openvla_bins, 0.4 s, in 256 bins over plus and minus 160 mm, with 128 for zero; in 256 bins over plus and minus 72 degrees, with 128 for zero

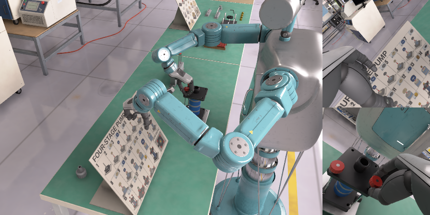R 114 -73 1388, 8 75 66, 91 22 -36, 0, tips 15 43 122, 23 59 124, 6 54 123. L -85 51 1031, 8 71 69, 79 38 -48, 44, tips 15 -6 124, 15 -87 125, 6 -44 74. Base. Camera 1783, 0 -79 -62

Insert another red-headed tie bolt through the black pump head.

127 129 127 133 130 126 0 128 129 128 128 127 127 128 127 128 128 128 128 128 128 128 117 128 128 128 128 128 128 128 128 128 128 128 128
